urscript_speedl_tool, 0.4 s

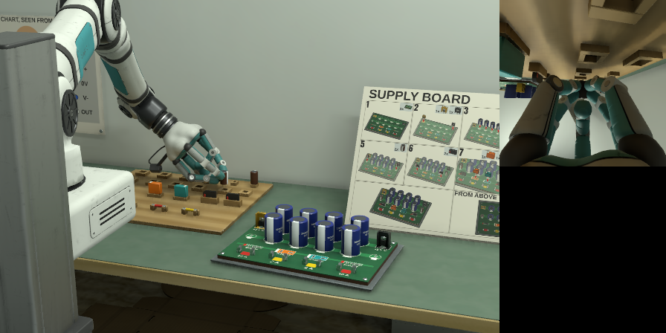R -77 551 1735, 74 65 -18, 64 -60 47, 19, tips 0 -18 146, 18 -6 146, 9 10 148, 13 -17 93, -13 -5 148. Base. Camera 607, 0 30 96, 100 1 0

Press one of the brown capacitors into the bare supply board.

speedl(in_tool([-0.001, -0.002, 0.003, -0.08, 0.10, -0.10]), a=5)
rq_move(247)
set_thumb([0.000, 0.000, 0.000])
set_index([0.000, 0.000, 0.000])
set_middle([0.000, 0.000, 0.000])
set_ring([0.000, 0.000, 0.000])
set_little([0.000, 0.000, 0.000])
set_base([0.000, 0.000, 0.000])
